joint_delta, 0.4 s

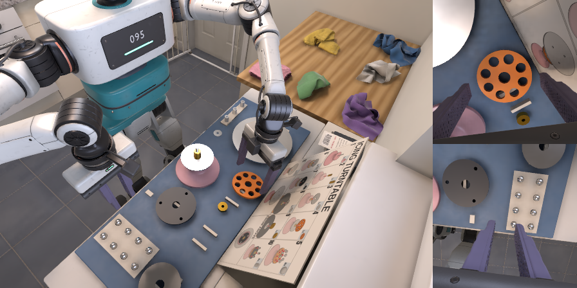R joints 94 64 -77 113 -82 103 -131, 404 -295 187, 0 1 -100, 3 -100 -1, 32. L joints 102 7 -119 61 -59 67 -65, 570 28 75, 1 -14 -99, 94 -34 6, 112. Torso joints 332. Base. Camera 735 -376 746, -38 49 -78, 76 65 4

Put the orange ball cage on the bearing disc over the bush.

R492559504477484510412500 L501501496499508495494500
